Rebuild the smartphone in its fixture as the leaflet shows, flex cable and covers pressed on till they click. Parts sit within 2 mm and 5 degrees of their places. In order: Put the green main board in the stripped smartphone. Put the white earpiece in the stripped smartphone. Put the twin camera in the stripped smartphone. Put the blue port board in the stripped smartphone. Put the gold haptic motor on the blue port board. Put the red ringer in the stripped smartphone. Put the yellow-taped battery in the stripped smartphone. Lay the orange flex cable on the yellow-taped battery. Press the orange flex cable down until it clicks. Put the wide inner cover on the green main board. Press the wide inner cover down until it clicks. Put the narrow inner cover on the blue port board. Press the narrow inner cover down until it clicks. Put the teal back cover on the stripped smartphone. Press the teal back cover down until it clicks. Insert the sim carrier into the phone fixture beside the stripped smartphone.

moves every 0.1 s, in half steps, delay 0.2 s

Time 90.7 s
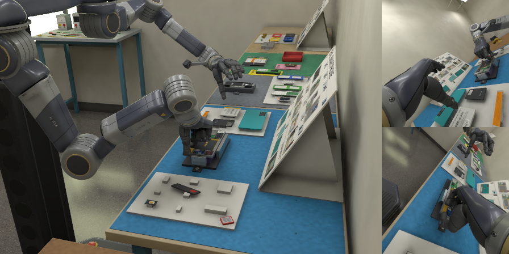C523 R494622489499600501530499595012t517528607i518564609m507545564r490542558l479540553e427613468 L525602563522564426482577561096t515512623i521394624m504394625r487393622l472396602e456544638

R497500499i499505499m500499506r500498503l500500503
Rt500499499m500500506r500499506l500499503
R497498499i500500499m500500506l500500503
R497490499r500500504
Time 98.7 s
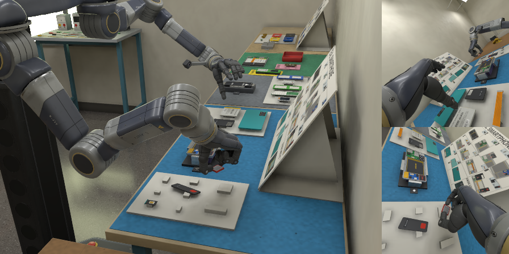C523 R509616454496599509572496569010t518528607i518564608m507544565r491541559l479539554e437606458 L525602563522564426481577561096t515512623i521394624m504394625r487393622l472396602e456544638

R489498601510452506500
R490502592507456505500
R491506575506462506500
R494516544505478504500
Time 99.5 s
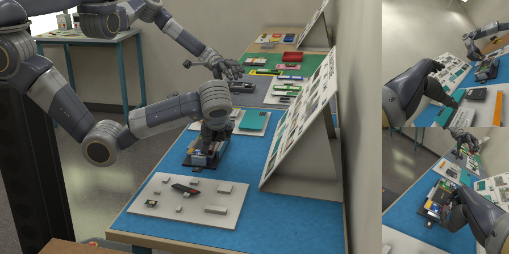C523 R505620486483598513528492596010t518528607i518564608m507544565r491541559l479539554e442603465 L526602563522564426481577561096t515512623i521394624m504394625r487393622l472396602e456544638

hold
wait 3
R496502497499500498500
R496506497
R497506499
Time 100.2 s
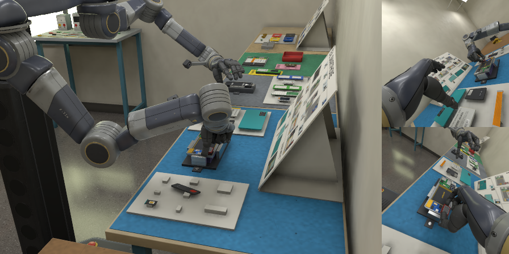C523 R505621486484598513529492596010t518528607i518564608m507544565r491541559l479539554e441603465 L525602563522564426481577561096t515512623i521394624m504394625r487393622l472396602e456544638

R497506499
hold
hold
R499498498
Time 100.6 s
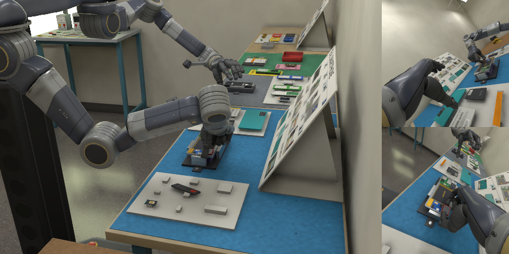C523 R505622486484598513528492596010t518528607i518564608m507544565r491541559l479539554e440604465 L525602563522564426481577561096t515512623i521394624m504394625r487393622l472396602e456544638

R500498496
hold
R500500496
R498500496495500498500
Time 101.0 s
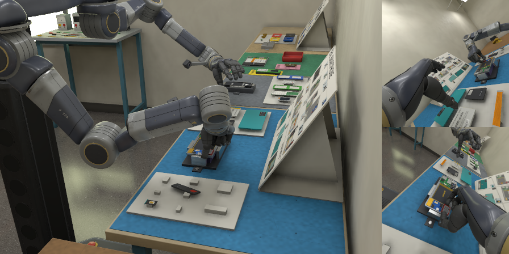C523 R505622485484598513528492596010t518528607i518564608m507544565r491541559l479539554e440604465 L525602563522564426481577561096t515512623i521394624m504394625r487393622l472396602e456544638

R497498499492500498500
R497500499490500499500i501496498l500499501
R497500499490500499500
hold
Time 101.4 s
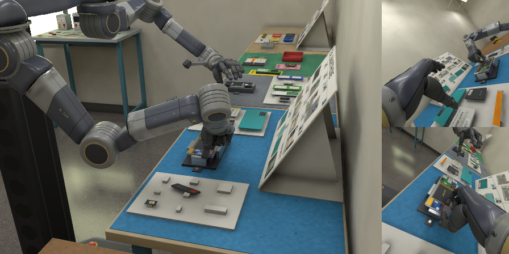C523 R505623485485598510528495596010t518529607i517564608m507544565r491541559l479539554e440604465 L525602563522564426481577561096t515512623i521394624m504394625r487393622l472396602e456544638

hold
Ri501497499
Rt500501500i500499500
Rt500499500i500501500
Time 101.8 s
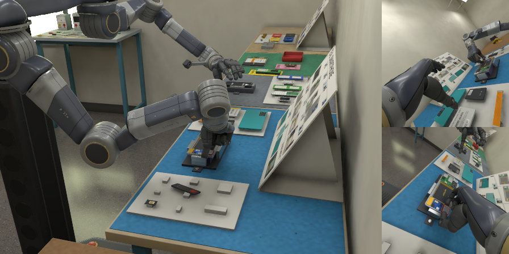C523 R506623485486599505528499596010t518529607i518564608m507544565r491541559l479538554e440604465 L525602563522564426481577561096t515512623i521394624m504394625r487393622l472396602e456544638

Rt500497500i500502500
Rt500496500i500504500
Rt499496500i499505500m500500502r500500502l500500501
Ri499504499m500499506r500500503l500501503
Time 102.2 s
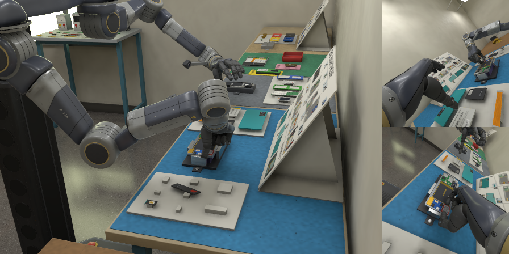C523 R505623485486599505528499596012t518528607i518565608m507544565r491541559l479538554e440604465 L525602563522564426482577561096t515512623i521394624m504394625r487393622l472396602e456544638

Rm500500506r500500504
Rm500500506r499500504l500501503
R497492499l500500502
R497482499m499500503r500500502l500500502
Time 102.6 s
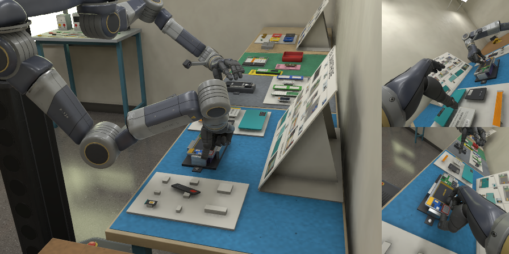C523 R505623485486599505528499596018t517524607i517570608m507543570r491541562l479539557e440604465 L525602563522564426481577561096t515512623i521394624m504394625r487393622l472396602e456544638

R499474498r500500502
R499472498
R497482499r500499501
hold
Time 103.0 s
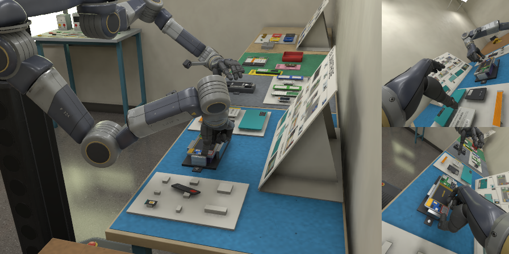C523 R506620485486599505528499596018t517524607i517570608m506544574r490541565l478539559e442603465 L525602563522564426481577561096t515512623i521394624m504394625r487393622l472396602e456544638

R497498499
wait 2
Le491516505
Re502498499 Le481532508
Le481534508
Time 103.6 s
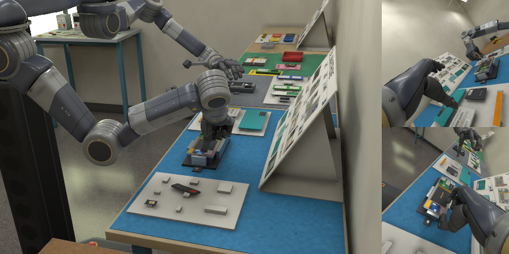C523 R506617485486599505528499596018t517524607i517570608m506544574r490540566l478539559e442602465 L525602563522564426481577561096t515512623i521394624m504394625r487393622l472396602e456544638

Le488524504
hold
hold
hold
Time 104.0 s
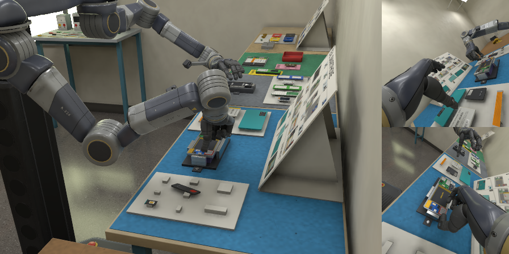C523 R506617485486599505528499596018t517524607i517570608m506544574r490540566l478539559e442602465 L525602563522564426481577561096t515512623i521394624m504394625r487393622l472396602e452550640

Lm500501500
Li498500500m500515500r500508501l500502501
Li496500500m500547485r500538496l502520507
Li495500500m501555465r502563471l505551498
Lm502541453r502553450l507561471
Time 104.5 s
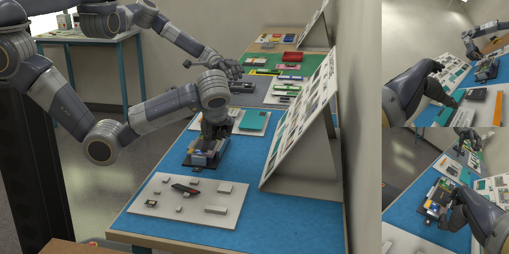C523 R506617485486599505528499596018t517524607i517570608m506544574r490540566l478539559e442602465 L525602563522564426481577561096t515512623i520394624m504404625r487399622l472398603e452550640

Li498500500m502517465r502525452l505540452
Lr501504474l502513464
Ll500500483
Lr500500498
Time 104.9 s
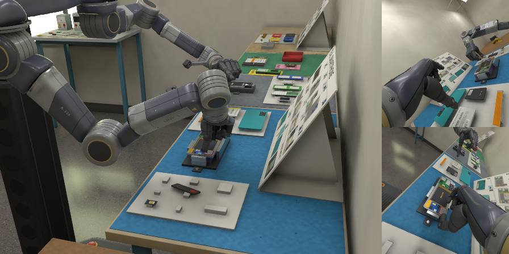C523 R506617485486599505528499596018t517524607i517570608m506544574r490540566l478539559e442602465 L525602563522564426481577561071t515512623i516395624m506456577r490460571l479462569e452550640

R495486496 L496492502494496501500t500495501i500504501r500500498l500499497
R493466488 L498484508482490501500e488512504
R488452473505506497500 L498476513471484502500t500494501i500505501e487510505
R477454453516514491500e487508475 L498472517465478503500t500493502i500508502m500500499e477518508
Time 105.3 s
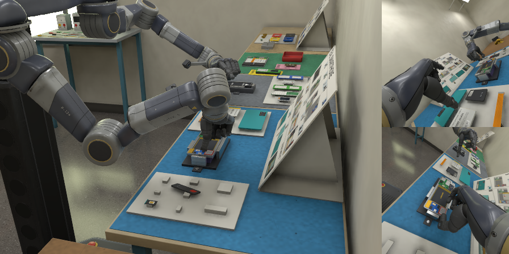C523 R505615484485599505528499596018t517524607i517570608m506544574r490540566l478539559e443602465 L526601563523561425480579558067t515509624i515397625m506457575r490460566l478461560e451550640

R469464435525524484500e459526458 L497466520460474506500t500477503i500524503m500500497r500499498l501500498e457538509
R464478424533530478500e436538453 L495462521453468509500t500494501i500507501m500500499r500499500l501500500e441556509
R460488422536532474500e420546457 L495460521448464512500t501480500i501519500m500500498r500500498l501500498
R460488422537534471500e420542473 L495460521447462515500t502467495i503532495m500500497r500500497l500500497
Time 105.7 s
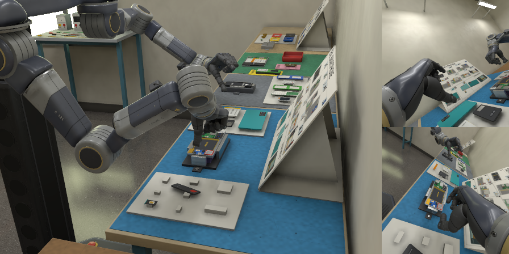C523 R501606474496598520540483590018t517524607i517570608m506544574r490540566l478539559e439604459 L526593567536540415469591529043t515494627i515414628m506457573r490460565l479461559e445555642

R460488422534534470500 L497462520445464520500t500506499i500495499m500500501r500500501l500500501
R461490423532534467500 L497462520445466525500t499524498i498475498m500500503l500500502e436556487
R462492425529534466500 L498464517444468528500t499529499i498470499r500500502l500500502e456532490
R461492428527534465500 L497468515444470528500r500500501e470522491
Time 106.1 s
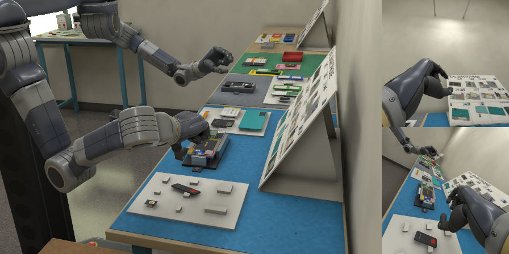C523 R494603457525587543553450569018t517524607i517570608m506544574r490540566l478539559e423613454 L526584572557510418456588480026t516482626i517425627m506457572r490460564l479461558e428570641

R466494437522530470500 L498470513444474530500e486512494
R475496454515522478500 L498474513442478531500e498506496
R485498472509512486500 L499478512440482532500e509500500
R493498490503504494500 L499482512439484530500e522492504
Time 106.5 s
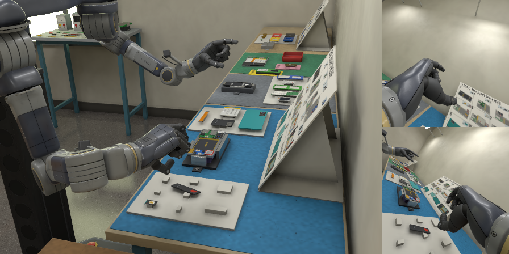C523 R488601442555568549552426544018t517524607i517570608m506544574r490540566l478539559e411618459 L527576576573492432448559438057t515503624i515404625m506457574r490460566l478461559e421575639

R497500499 L499486510439488530500e537480505
L498490508436490530500e548470508
L498492505435492526500e553470506
L497496504434492524500e554472503
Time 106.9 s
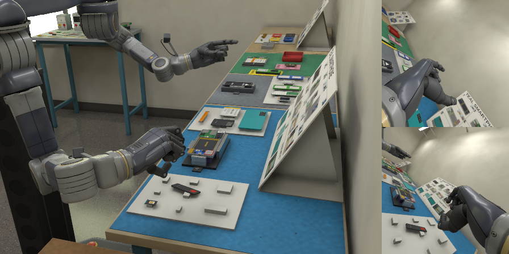C523 R487601440560564548550423540018t517524607i517570608m506544574r490540566l478539559e409619460 L527572579582480447448511415058t515503624i515404625m506457574r490460566l478461559e425573640

L498502501434492522500e540490499
L497506499433492520500
L496508497433492518500
L495512496433492518500
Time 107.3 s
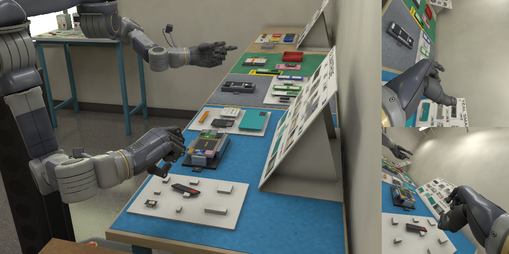C523 R487601440560564548550423540018t517524607i517570608m506544574r490540566l478539559e409619460 L527572580589472464455460420058t515503624i515404625m506457574r490460566l478461559e435568641

L496514493434490517500
L495518491434488517500
L497522490434486517500e506566465
L496524488434486517500e507566458
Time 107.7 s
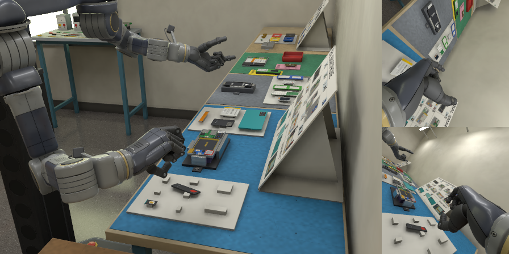C523 R487601440560564548550423540018t517524607i517570608m506544574r490540566l478539559e408619460 L527574579595470486468420449058t515503624i515404625m506457574r490460566l478461559e436578637

L495526487435484519500e512560455
L495528487436482521500e516552453
L495532487438482524500e516546453
L495534487439482526500
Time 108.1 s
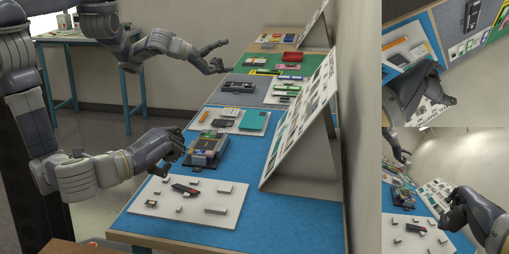C523 R487601440560564548550423540018t517524607i517570608m506544574r490540566l478539559e409619460 L527581578598483510483402493058t515503624i515404625m506457574r490460566l478461559e438592628

L497534486441482529500
L497536486440482532500
L498538488442484536500
L497538490443486537500
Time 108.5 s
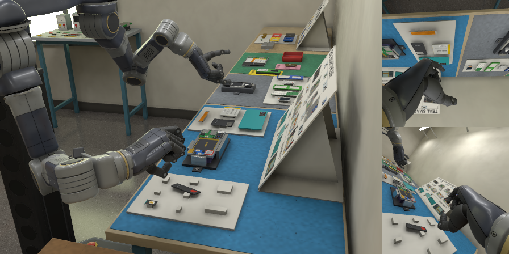C523 R487601440560564548550423540018t517524607i517570608m506544574r490540566l478539559e409619460 L526590575596512526501407537058t515503624i515404625m506457574r490460566l478461559e442601618

L497540490446488538500
L500542491445490541500
L501542493446494543500
L500542496448496542500
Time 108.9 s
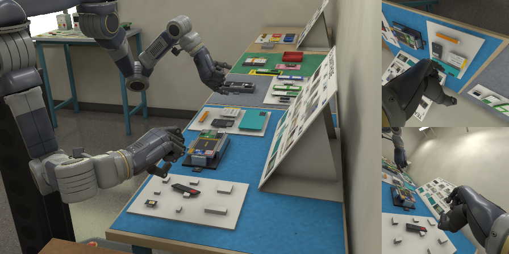C523 R487601440560564548550423540018t517524607i517570608m506544574r490540566l478539559e409619460 L525600573584549522518435574058t515503624i515404625m506457574r490460566l478461559e443605613

L498540496450498538500
L499536498454498534500
L500532500461498525500
L500526500469500519500
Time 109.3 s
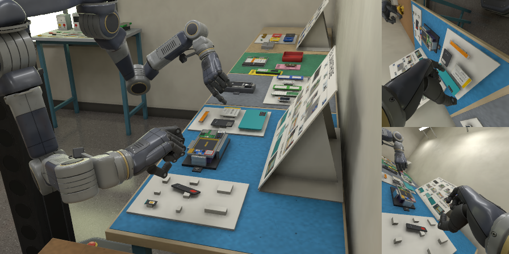C523 R487601440560564548550423540018t517524607i517570608m506544574r490540566l478539559e409619460 L525610571565576499529476593058t515503624i515404625m506457574r490460566l478461559e444607610

L498524501479500511500
L498528501489500506500
L498528501
L497522499
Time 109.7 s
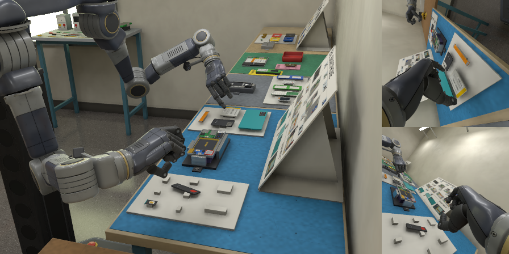C523 R487601440560564548550423540018t517524607i517570608m506544574r490540566l478539559e409619460 L525617570555582483530500595058t515503624i515404625m506457574r490460566l478461559e442609607

L497514499
L498508501
hold
hold
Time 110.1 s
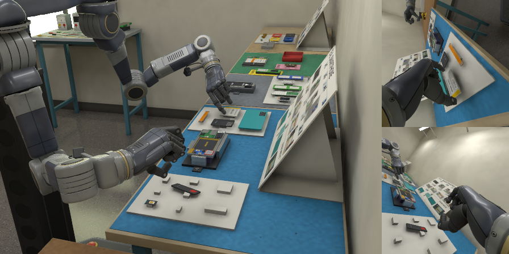C523 R487601440560564548550423540018t517524607i517570608m506544574r490540566l478539559e409619460 L525622570554582482530501595058t515503624i515404625m506457574r490460566l478461559e441610605

hold
hold
hold
L498500501
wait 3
L497506499502498499500
L499512498e493502499
L499514498e493502499
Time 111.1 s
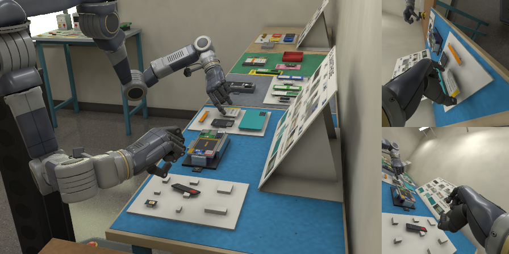C523 R487601440560564548550423540018t517524607i517570608m506544574r490540566l478539559e409619460 L525622571554582483530500595058t515503624i515404625m506457574r490460566l478461559e440611605

L498512501e495502498
hold
hold
hold
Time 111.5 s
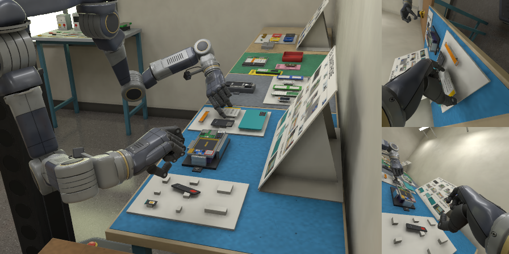C523 R487601440560564548550423540018t517524607i517570608m506544574r490540566l478539559e409619460 L525625571555582484529500596058t515503624i515404625m506457574r490460566l478461559e439611604

Lt500495500i500506500
hold
Lt500495500i500506498
hold
Lt500493501i500507501m500500499r500500499
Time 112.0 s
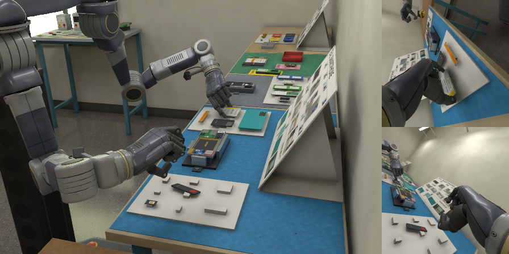C523 R487601440560564548550423540018t517524607i517570608m506544574r490540566l478539559e408619460 L525625571555582484529500596052t515499624i515409625m506457574r490460566l478461559e439611604

Lt500487501i500512502m500500497r500500497l500500497
Lt500484501i501516502l501500497
Lm500500497r500500497
L497496499m500500497r500500497l501499498
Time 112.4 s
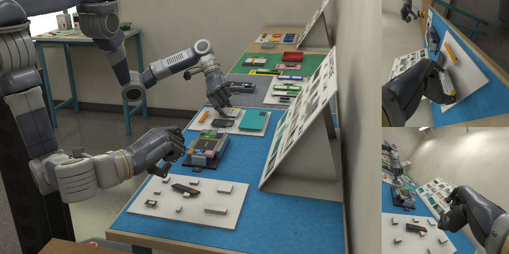C523 R487601440560564548550423540018t517524607i517570608m506544574r490540566l478539559e408619460 L525625571555582484529500596050t515498625i515410625m506457572r490460564l478461558e439611604

L499490498m500500497l501499498
L500482500t501484500m500500497r500500497l500500498
L498478501m500500497l500500498
L498480501t501493499i500507497m500500497r500499497l500500498
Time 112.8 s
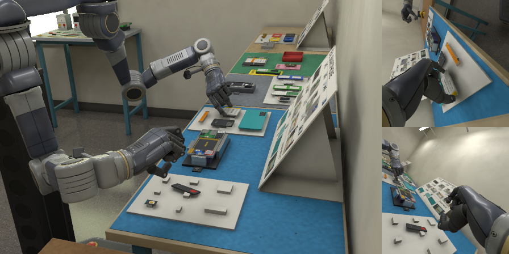C523 R487601440560564548550423540018t517524607i517570608m506544574r490540566l478539559e408619460 L525624570555582484530499596042t514493625i516415626m506457569r490460561l479460555e439611604

Li500502497m500500497l500499498
Lm500500497r500499498l500499498
Lt500512497i499489492m500500509r500501508l500501507
Lt499510492i499490492
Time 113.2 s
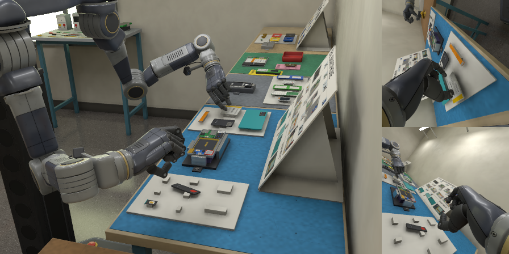C523 R487601440560564548550423540018t517524607i517570608m506544574r490540566l478539559e409619460 L525621570555582484529499596025t516482624i516427623m506456565r490459558l479459552e441610606

Ll500502500
Ll500501498
Lt500501499
Ll501501499
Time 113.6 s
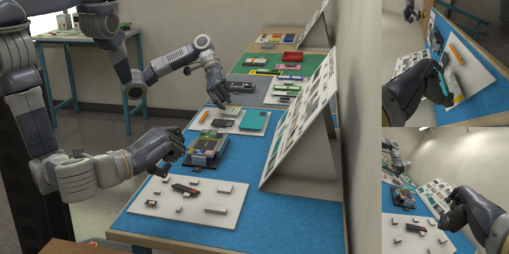C523 R487601440560564548550423540018t517524607i517570608m506544574r490540566l478539559e408619460 L525621570555582484529500596039t515491617i515417615m506457574r490460566l478461556e441610606

hold
hold
hold
hold
hold
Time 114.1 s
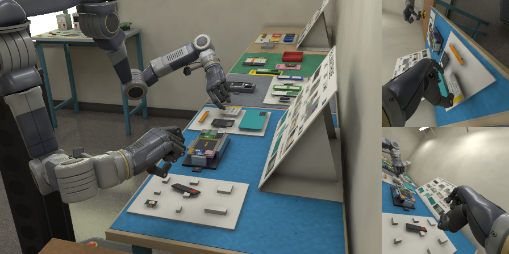C523 R487601440560564548550423540018t517524607i517570608m506544574r490540566l478539559e408619460 L525621570555582484529500596040t515492617i515417615m506457574r490460566l479462555e441610606

hold
Lt500503505i500492510l500499503
Lt498513508i500482510
Lt500518505i500481505l500500503
Ll500500502
hold
Lt500504499
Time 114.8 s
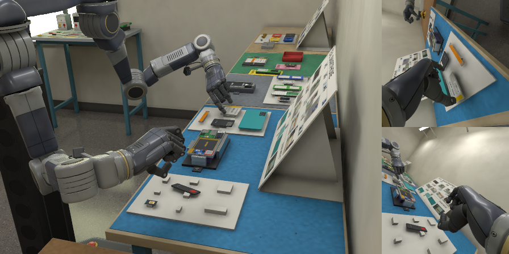C523 R487601440560564548550423540018t517524607i517570608m506544574r490540566l478539559e408619460 L525621570555582484529500596062t514504624i515399625m506457574r490460566l479462557e441610606

Ll500499501
hold
hold
L500494509499504498500t500491502i500509502
L504492516499506498500t500481504i500519504m500500499r500500499l500500499
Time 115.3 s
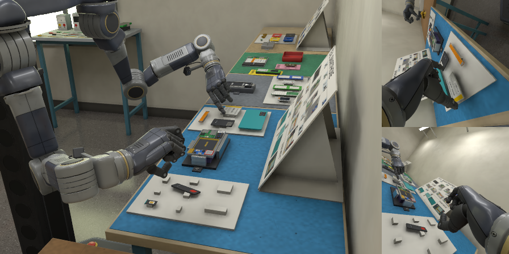C523 R487601440560564548550423540018t517524607i517570608m506544574r490540566l478539559e408619460 L525621570555582484529500596071t515512623i515395624m506457574r490460566l479461559e441610606

L504500516500506500500t500493501i500506501m499500500r499500500l501500500
L503508510500504500500t501485502i501515502m500500499r500500499l500500499
L500510504t501468499i502532498m500500497r500500497l500499498
L498506501t500499500i500501500m501500500r500499500l500500501
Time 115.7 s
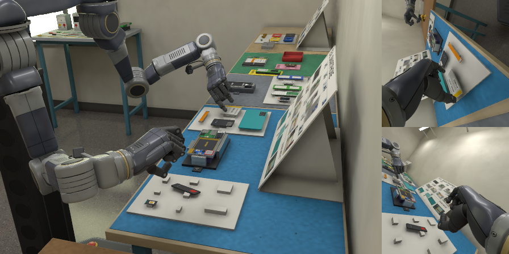C523 R487601440560564548550423540018t517524607i517570608m506544574r490540566l478539559e408619460 L526621573554582481533500594053t515500626i515407626m506457574r490460566l479461559e442609607

L498502501t500515498i500482498m500500501
Li499476498m500500502r500500502
Lt500511498
hold
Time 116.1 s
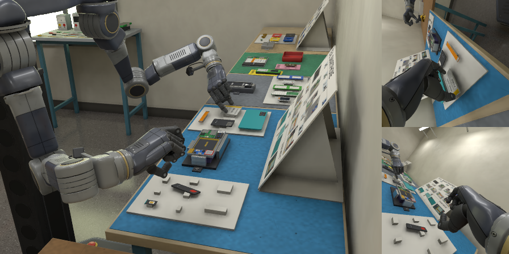C523 R487601440560564548550423540018t517524607i517570608m506544574r490540566l478539559e408619460 L526622574554582481533500594049t515496626i515409627m506457574r490459565l479461560e442609607

L497500499i500499500
L497506499
L499514498
L499514498
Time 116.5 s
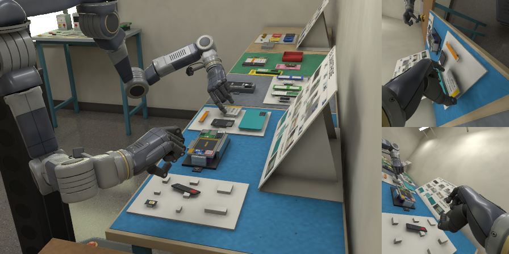C523 R487601440560564548550423540018t517524607i517570608m506544574r490540566l478539559e408619460 L526622574555582481533500594058t515503624i515404625m506457574r490460566l479461560e442609607

L497510499
L498506501
L498502501
hold
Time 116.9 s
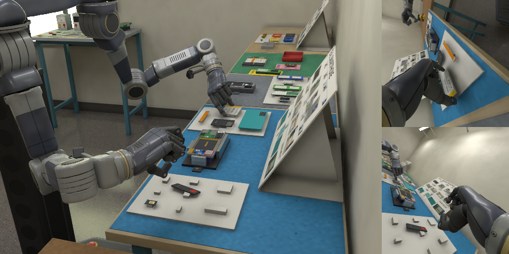C523 R487601440560564548550423540018t517524607i517570608m506544574r490540566l478539559e408619460 L526625573555582481533500594058t515503624i515403625m506457574r490460566l479461560e441610606

hold
Lt500495500i500505500
hold
Lt500495500i500505500
Lt500495497i500501500
Lt500495499i500504500
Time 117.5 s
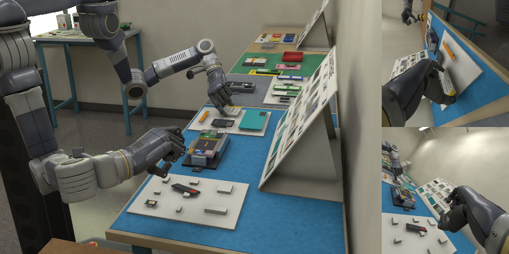C523 R487601440560564548550423540018t517524607i517570608m506544574r490540566l478539559e408619460 L526625573555582481533500594052t515499624i515407625m506457574r490460566l479461560e441610606

Lt500492501i501510501m500500498r500500498l500500498
Lt500488502i501517501m500500497r500500497l501500497
Lt500486502m500500497r500500497
L498494501t500484500i500517500m500500497r500500497l501499497
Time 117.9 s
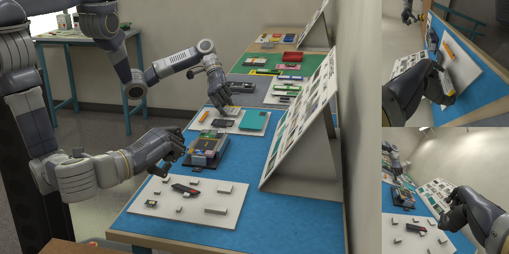C523 R487601440560564548550423540018t517524607i517570608m506544574r490540566l478539559e408619460 L526625573555582481533500594050t515497624i515408625m506456573r490460565l479461559e441610606

L498490501i501516500m500500497r500500497
L497482499m500500497r500500497l500500498
L497476499m500500497r500500497l500500498
L497478499
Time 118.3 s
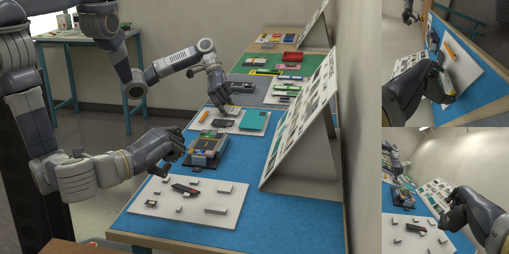C523 R487601440560564548550423540018t517524607i517570608m506544574r490540566l478539559e408619460 L526624574554582481533500594049t515497624i515409626m506456569r490460561l479460555e441610606

Lt501484500m500500497r500499497l500499498
hold
hold
Li500516500m500500498l501501501
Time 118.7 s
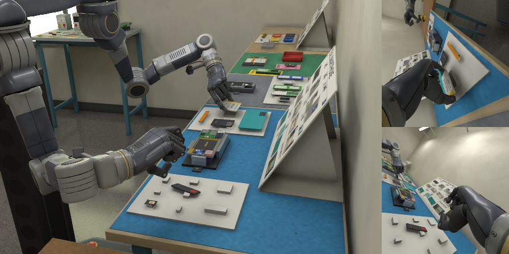C523 R487601440560564548550423540018t517524607i517570608m506544574r490540566l478539559e408619460 L526621573555582481533500594049t515497624i515409626m506456565r490460558l479460553e442609607

hold
hold
Ll501501501
hold
Ll501501501
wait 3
L497474499
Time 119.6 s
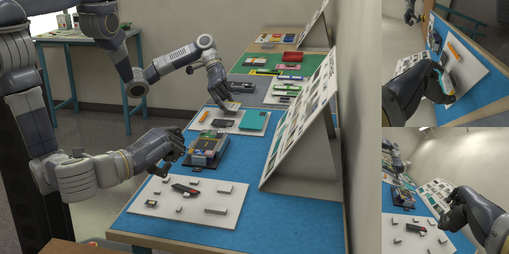C523 R487601440560564548550423540018t517524607i517570608m506544574r490540566l478539559e408619460 L526621573554582481533500594049t515497624i515409625m506456563r491459557l480461554e442609607

L495454491
L485460460499500503500e512494505
L473478428e501506490
L465490410
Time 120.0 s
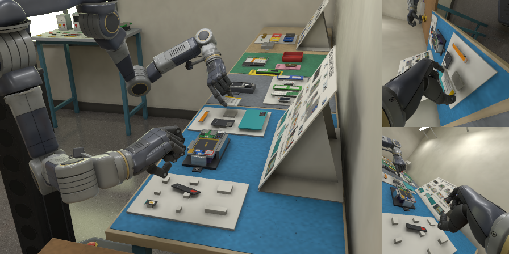C523 R487601440560564548550423540018t517524607i517570608m506544574r490540566l478539559e408619460 L526615572554582481533500594049t515497624i515409625m506456563r491459557l480462554e444608608

L464496404501500502500
L464498404499498503500
L465498405499498503500
L465498405499500503500
